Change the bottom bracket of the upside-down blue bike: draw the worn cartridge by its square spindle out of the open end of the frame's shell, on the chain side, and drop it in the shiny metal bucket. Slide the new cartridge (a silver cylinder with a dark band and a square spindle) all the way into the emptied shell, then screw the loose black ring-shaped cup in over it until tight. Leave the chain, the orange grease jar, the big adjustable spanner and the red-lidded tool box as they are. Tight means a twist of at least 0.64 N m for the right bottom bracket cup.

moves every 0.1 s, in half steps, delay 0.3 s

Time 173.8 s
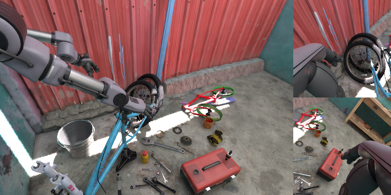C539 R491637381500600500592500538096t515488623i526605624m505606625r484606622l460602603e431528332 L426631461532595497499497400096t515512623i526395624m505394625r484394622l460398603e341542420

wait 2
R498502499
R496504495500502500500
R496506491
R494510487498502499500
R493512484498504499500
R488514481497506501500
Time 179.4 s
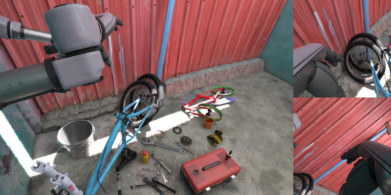C539 R471553375517584552487450586096t515488623i526605624m505606625r484606622l460602603e403540292 L426631461532595497499497400096t515512623i526395624m505394625r484394622l460398603e341542420

R499506494491502499500
R499504494496502500500
R499502497497500501500
hold
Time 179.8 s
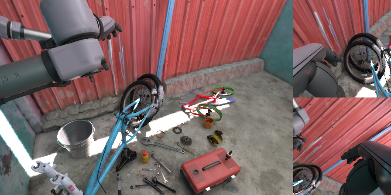C539 R470555373517589543488459590096t515488623i526605624m505606625r484606622l460602603e403540291 L426631461532595497499497400096t515512623i526395624m505394625r484394622l460398603e341542420

hold
hold
L488498516509498501500
L475494536519496503500
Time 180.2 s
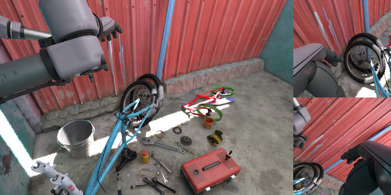C539 R470555372517589541488460591096t515488623i526605624m505606625r484606622l460602603e404540291 L426631461532595497499497400096t515512623i526395624m505394625r484394622l460398603e341542420

L463490552527496505500
L457486561533494507500
L459480562537494505500
L462472561538496503500
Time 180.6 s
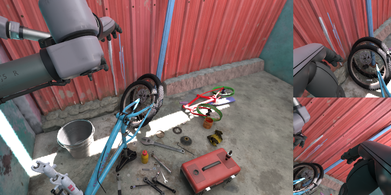C539 R470555372517589541488460591096t515488623i526605624m505606625r484606622l460602603e404540291 L422630466530595506500507400096t515512623i526395624m505394625r484394622l460398603e340542420

L464466560538498500500
L469460556538500500500
L474454552539500498500
L479450548538502496500
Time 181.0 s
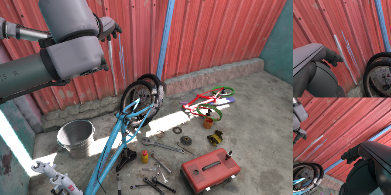C539 R470555372517589541488460591096t515488623i526605624m505606625r484606622l460602603e404540291 L412624483527589536503536407096t515512623i526395624m505394625r484394622l460398603e336542420

L482446543538504496500
L487442536536506495500
L493438531535508494500
L497438524535510494500
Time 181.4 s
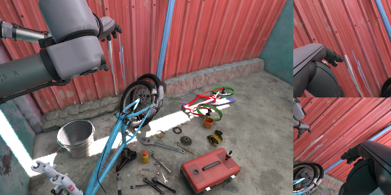C539 R470555372517589541488460591096t515488623i526605624m505606625r484606622l460602603e404540291 L407612494530575559502561421096t515512623i526395624m505394625r484394622l460398603e333542419

L500436514536512492500
L506436501534516491500
L514436485532518490500
L519438474531520489500
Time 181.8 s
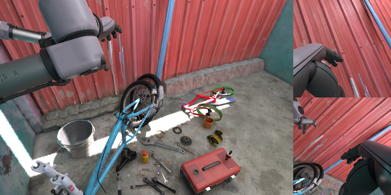C539 R470555372517589541488460591096t515488623i526605624m505606625r484606622l460602603e404540291 L406600500537559572500577436096t515512623i526395624m505394625r484394622l460398603e330541419

L521442463529522488500
L524444458526524488500
L525444452525524487500
L526446448524526489500
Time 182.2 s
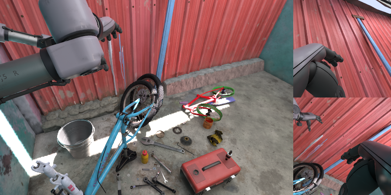C539 R470555372517589541488460591096t515488623i526605624m505606625r484606622l460602603e404540291 L411583495554536577499591459096t515512623i526395624m505394625r484394622l460398603e328541414

L528448440524530492500
L527452434522530491500
L526458432520532491500
L526460429519534493500
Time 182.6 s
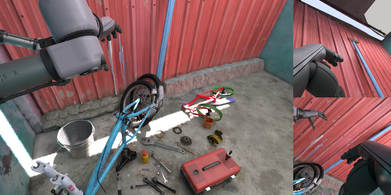C539 R470555372517589541488460591096t515488623i526605624m505606625r484606622l460602603e404540291 L417570484570518569499597476096t515512623i526395624m505394625r484394622l460398603e327541409

L525464426517532496500
L523470425515532498500
L519476436514528497500
L513484456509522496500
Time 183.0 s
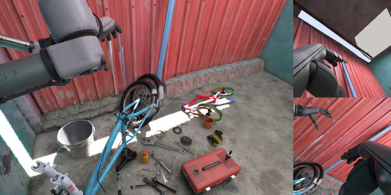C539 R470555372517589541488460591096t515488623i526605624m505606625r484606622l460602603e404540291 L423561467585506552499600490096t515512623i526395624m505394625r484394622l460398603e326540404

L508492476506512499500
hold
hold
hold
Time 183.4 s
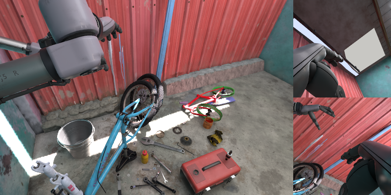C539 R470555372517589541488460591096t515488623i526605624m505606625r484606622l460602603e404540291 L427557456592502539499600498096t515512623i526395624m505394625r484394622l460398603e326540401

hold
B503498504
B508494511
B514489518
B519484526
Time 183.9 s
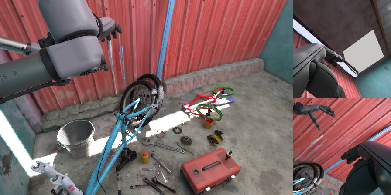C539 R471555373517589541488460591096t515488623i526605624m505606625r484606622l460602603e404540291 L427557456592502539499600498096t515512623i526395624m505394625r484394622l460398603e326540401

B525480533
B530477540
B535474546
R500500500 B540470553
